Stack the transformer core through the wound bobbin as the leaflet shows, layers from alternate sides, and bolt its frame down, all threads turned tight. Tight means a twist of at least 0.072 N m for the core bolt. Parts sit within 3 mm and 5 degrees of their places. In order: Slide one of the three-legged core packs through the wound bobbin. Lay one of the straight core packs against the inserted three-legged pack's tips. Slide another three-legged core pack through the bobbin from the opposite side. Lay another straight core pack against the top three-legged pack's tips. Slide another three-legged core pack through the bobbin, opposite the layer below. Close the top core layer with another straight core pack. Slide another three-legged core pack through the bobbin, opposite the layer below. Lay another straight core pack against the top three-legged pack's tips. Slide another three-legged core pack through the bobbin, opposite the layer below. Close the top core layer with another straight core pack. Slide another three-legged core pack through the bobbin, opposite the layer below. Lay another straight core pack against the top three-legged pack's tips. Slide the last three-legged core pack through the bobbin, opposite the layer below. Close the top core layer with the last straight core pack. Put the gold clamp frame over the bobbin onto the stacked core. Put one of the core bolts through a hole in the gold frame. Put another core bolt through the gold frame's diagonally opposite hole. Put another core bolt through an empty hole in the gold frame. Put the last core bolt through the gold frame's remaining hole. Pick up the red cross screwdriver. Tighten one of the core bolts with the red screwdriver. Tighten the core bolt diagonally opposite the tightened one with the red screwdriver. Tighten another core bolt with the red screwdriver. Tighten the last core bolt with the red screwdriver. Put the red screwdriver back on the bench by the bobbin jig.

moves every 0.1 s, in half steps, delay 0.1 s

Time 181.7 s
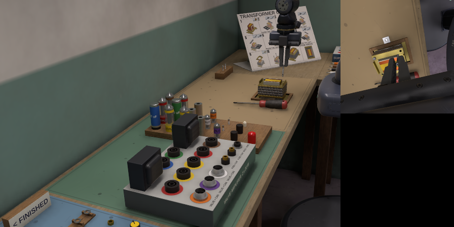C522 R604603606500600500589500454008e642475575

R501506502
hold
hold
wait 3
R499500502
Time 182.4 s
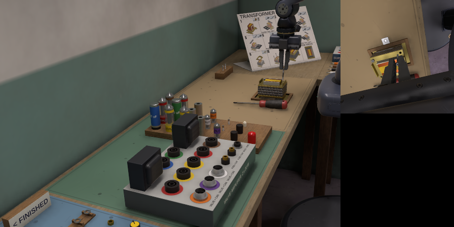C522 R604605606500600500589500454008e640475577

hold
hold
hold
R506500498499500498500
R508500498
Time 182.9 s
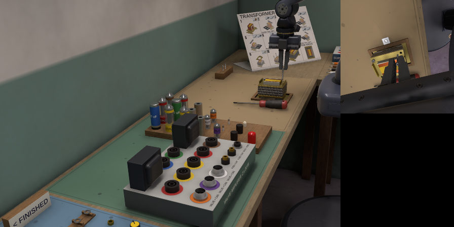C522 R604605607500600500589500454008e640476577

R510500497
R509502495
R505504496
R502506499498500499500
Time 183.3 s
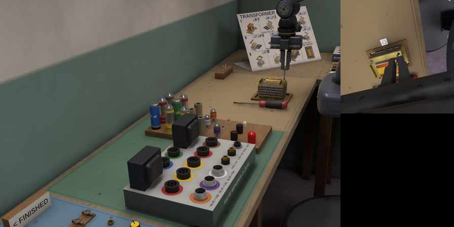C522 R606606606500600500589500454008e640475577

R502510499
R502512499500500500500
R502514499
R501514502
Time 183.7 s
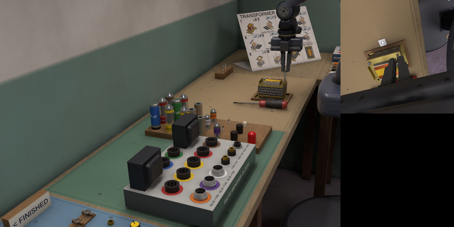C522 R606608606501600499589499454008e638476579

R501510502
hold
hold
hold
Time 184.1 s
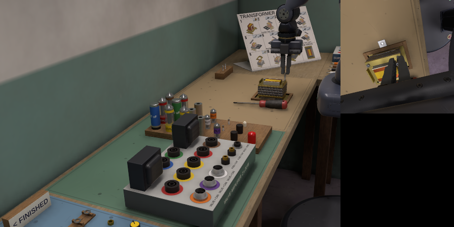C522 R606610606501600499589499454008e637477580

R500506500
R500514500502500501500
R500520500
R500522500
R502522501
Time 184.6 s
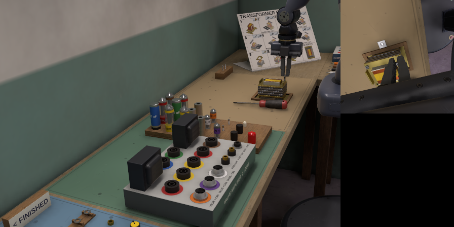C522 R606613606500600500589500454008e633478583

R502518501
R502512499
R500508500
R500506500
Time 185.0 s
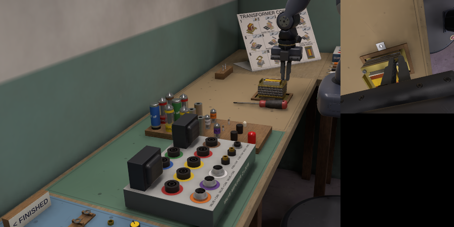C522 R606616606500600500589500454008e631479585

hold
hold
R500500500500500500510
R500500500500500500508
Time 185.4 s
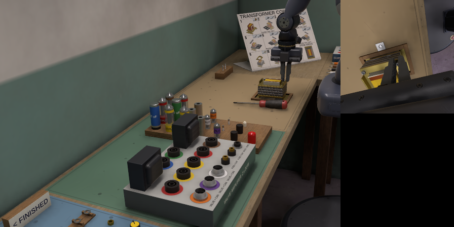C522 R606617606500600500589500454008e630480586

hold
hold
R502496501
R502486501
R501476502500498500500
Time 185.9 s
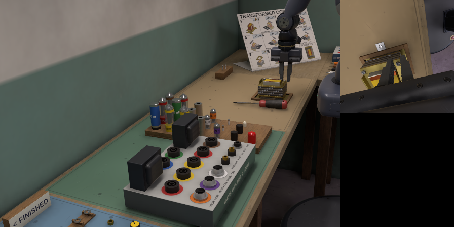C522 R606617606500600500589500454016e631479585

R494464510500490500500
R486456523500478500500
R471468546500458500500
R457486568500438500503
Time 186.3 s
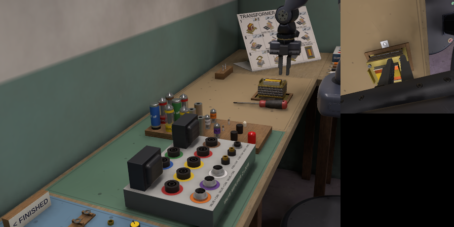C522 R604609610500600500594500465016e636477582

R446496590500420500500
R439496600500408500500
R436496605500404500500
R436496605502402501500
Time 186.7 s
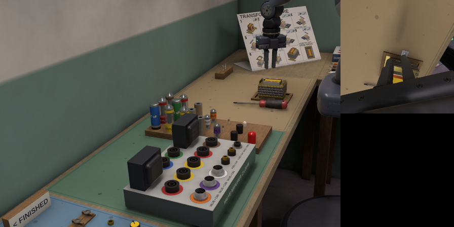C522 R593608626500600500599500517019e629481591

R434496606502400501500
R436494605502402499503
R435496608502402499500
R434496606501402502500
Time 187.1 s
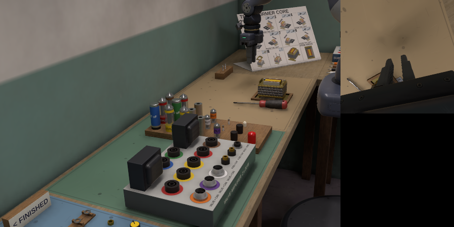C522 R578607649500600500562500578022e620490604

R436494603501402502500
R436494605502402501500
R440496596502410501500
R447498586502420501500
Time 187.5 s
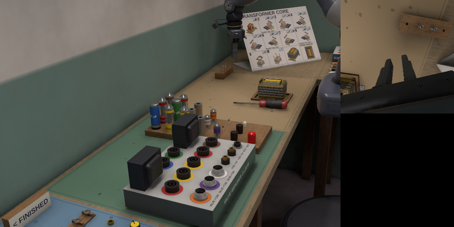C522 R562607675500600499485501599022e610509620

R460512565502438501500
R475528543502460501500
R488530522502480501500
R496524507502492501500
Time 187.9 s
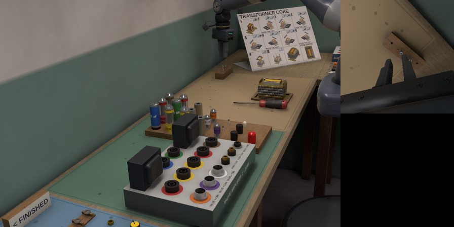C522 R554610686501600499449501586022e605521626

R501514502
hold
hold
hold
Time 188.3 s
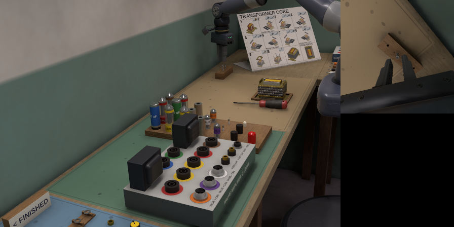C522 R554614688500600500446500584022e605523627

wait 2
R501496496
hold
R501498498
hold
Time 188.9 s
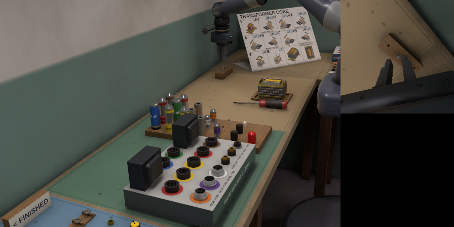C522 R554613687500600500446500584022e605523627

hold
R502508499
R502520499
R502528499
R502528499
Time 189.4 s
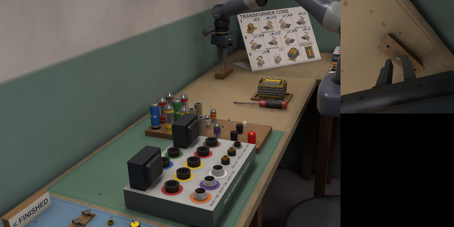C522 R554617687500600500446500584022e604524627

R502524499
R502518499
hold
hold
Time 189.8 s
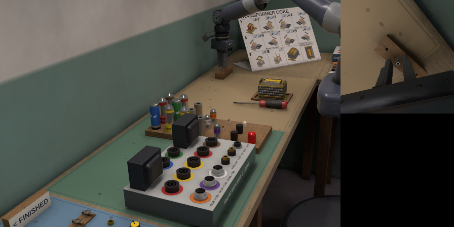C522 R554622687500600500446500584022e604526628

R499498498500500500478
hold
hold
R502498499
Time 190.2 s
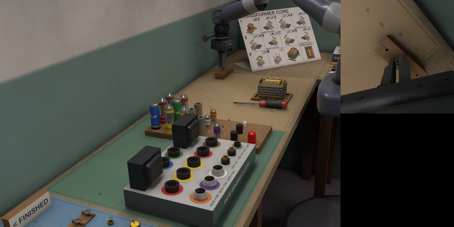C522 R554622687500600500446500584008e603527628

hold
hold
R502484499
R502466499
R503438497
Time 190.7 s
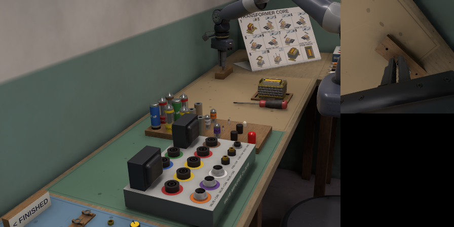C522 R554620687500600500446500584008e604526628

R504418491
R508406471500496500500
R516414446500490500500
R526440414500486500500
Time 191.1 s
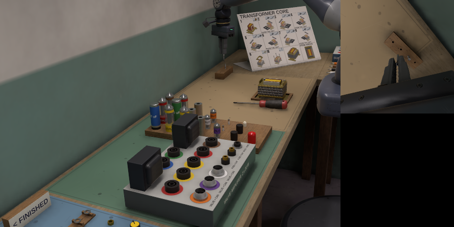C522 R556600681500600500443499582008e608511621

R534468391498482501500
R538484377498480499500
R539492373499478498500
R538496371500478500500
